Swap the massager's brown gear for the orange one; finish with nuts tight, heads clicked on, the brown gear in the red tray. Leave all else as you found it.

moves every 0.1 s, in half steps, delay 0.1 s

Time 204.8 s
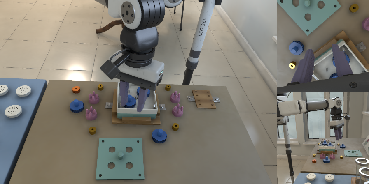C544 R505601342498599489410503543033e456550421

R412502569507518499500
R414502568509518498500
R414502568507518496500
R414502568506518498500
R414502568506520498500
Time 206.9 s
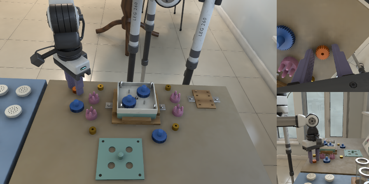C544 R464622374500600500427500568033e447563463

hold
R500500500500500500482
hold
hold
hold
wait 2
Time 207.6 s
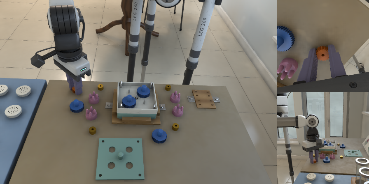C544 R464623374500600500427500568020e447563463

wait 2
R500490500
R500476500
R500446500
R504422499
R529414491
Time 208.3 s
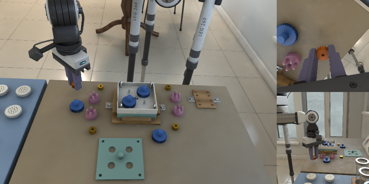C544 R464615374500600500427500568020e447560463

R561428482
R589456475
R603482470
R611496466502500499500
R611500466
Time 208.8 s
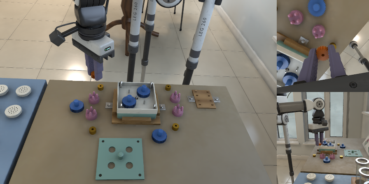C544 R483602368500600500427500568020e448551453

R609500468
R602498471
R580498477
R557498483
R529500491
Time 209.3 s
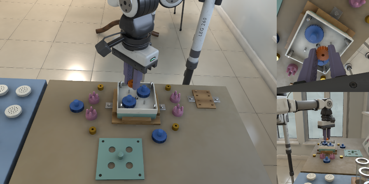C544 R508602361500600500427500568020e452547434

R510500497
hold
hold
R500502500
R498506501
R498512501
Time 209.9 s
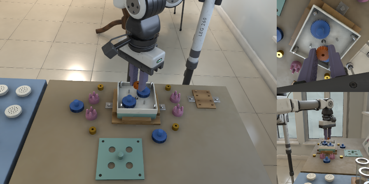C544 R510602360500600500427500568020e453547431

R498514501
R500512500
R500512500
R500512500
R500512500
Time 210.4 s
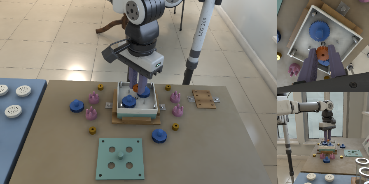C544 R510605360500600500427500568020e453549431

R500512500
R498512501
R498512501
R500512500
R500512500
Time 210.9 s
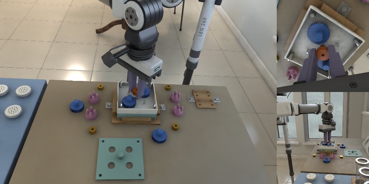C544 R510609360500600500427500568020e453550431

R500512500
R500512500
R500512500
R500512500
R500512500
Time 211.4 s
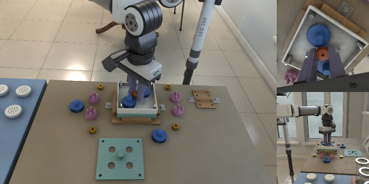C544 R510612360500600500427500568020e452552430

R500510500
R500506500
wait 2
R500500500500500500510
R500500500500500500507
hold
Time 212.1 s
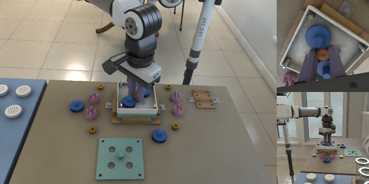C544 R510613360500600500427500568020e452553430

hold
hold
hold
hold
hold
R500472500
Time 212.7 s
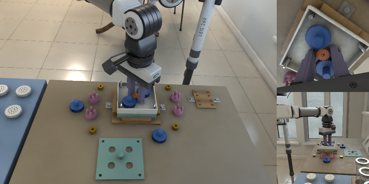C544 R510613360500600500427500568027e452553430

R494444500
R465440496500500500497
R434458493
R406478491500500500500
R392492490
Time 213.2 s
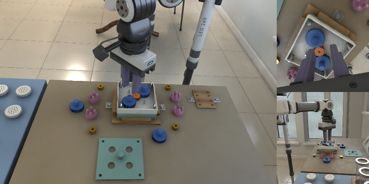C544 R503603360500600500427500568027e452549434

R384500491
R386506489
R396520492
R411534491
R444544495
